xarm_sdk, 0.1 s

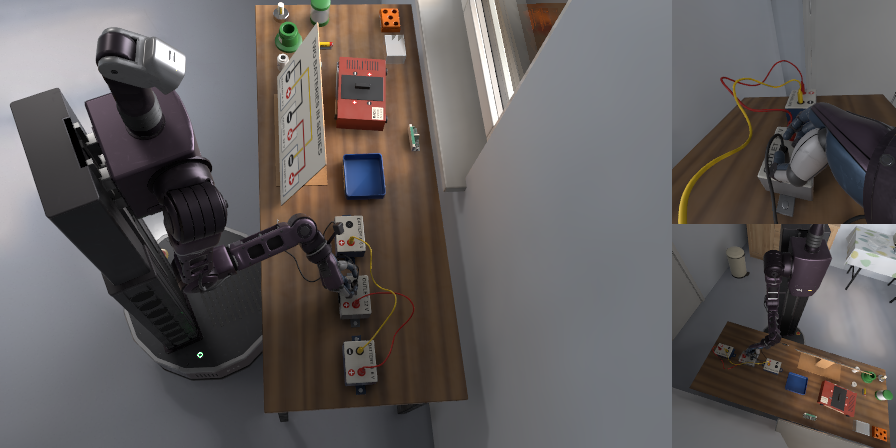R 371 -304 83, 68 -34 -65, -45 -89 -1, 10, tips 15 24 91, 15 56 92, 5 37 62, -8 34 55, -18 33 49. Base. Camera 57 -622 1503, 22 31 -92, 90 -43 7
arm.set_servo_cartesian([370.8, -303.9, 82.6, -179.4, -49.4, -27.0])
arm.set_gripper_position(105)
arm.move_thumb(14.7, 23.7, 90.8)
arm.move_index(14.6, 56.0, 92.1)
arm.move_middle(5.4, 36.5, 62.2)
arm.move_ring(-8.2, 34.2, 55.4)
arm.move_little(-17.8, 33.3, 49.4)
base.move(0.0, 0.0, 0.0)

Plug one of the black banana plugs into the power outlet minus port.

arm.set_servo_cartesian([371.0, -303.8, 82.4, -179.5, -49.6, -26.9])
arm.set_gripper_position(52)
arm.move_thumb(14.7, 27.7, 90.8)
arm.move_index(15.6, 50.0, 92.1)
arm.move_middle(5.4, 36.4, 62.2)
arm.move_ring(-8.3, 34.3, 54.7)
arm.move_little(-17.4, 33.3, 49.7)
